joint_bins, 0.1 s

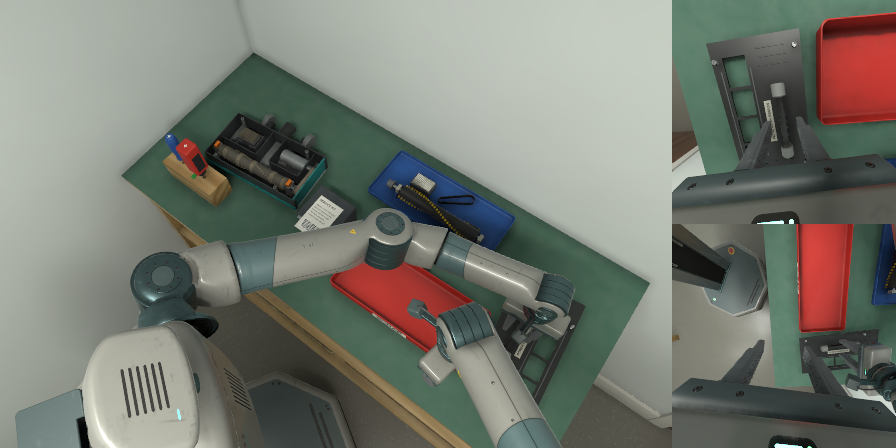R joints 114 21 -105 114 -72 76 -22, 504 -39 266, 0 0 -100, 94 34 0, 72. L joints 75 2 -81 49 74 -87 82, 742 -4 48, -1 0 -100, -58 82 0, 45. Torso joints 747. Base. Camera 303 -175 1297, 10 43 -89, 93 -36 -7

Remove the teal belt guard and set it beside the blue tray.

128 128 128 128 128 128 128 144 131 140 128 145 132 123 133 49 128 128 128 128
